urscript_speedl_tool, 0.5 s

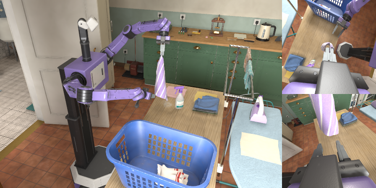R 63 897 1428, 46 50 73, 85 0 -53, 47. L 147 642 1569, -8 87 -49, -99 0 17, 2. Base. Camera 2032, 0 53 85, 100 1 0

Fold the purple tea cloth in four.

speedl(in_tool([0.000, 0.000, 0.000, 0.00, 0.00, 0.00]), a=5) # right
rq_move(129) # right
speedl(in_tool([0.000, 0.000, 0.000, 0.00, 0.00, 0.00]), a=5) # left
rq_move(255) # left
set_base([0.000, 0.000, 0.000])
